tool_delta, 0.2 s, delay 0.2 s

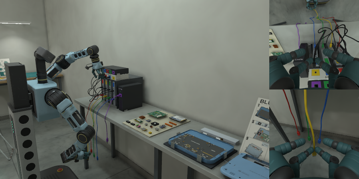R -382 889 1499, 49 35 80, 85 1 -53, 36, tips 19 -26 111, 19 26 111, -19 9 129, -19 -8 128. L -266 299 1577, 17 97 15, -57 -2 82, 37, tips 19 27 111, 19 -26 111, -19 -8 128, -19 9 129. Base. Camera 1324, 0 24 97, 100 1 0

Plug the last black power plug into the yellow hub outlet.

R500500500500500500501t500500500i500500500m500481489r500518490 L463502525501497495501t500500500i500500501m500518489r500481489 B500500500
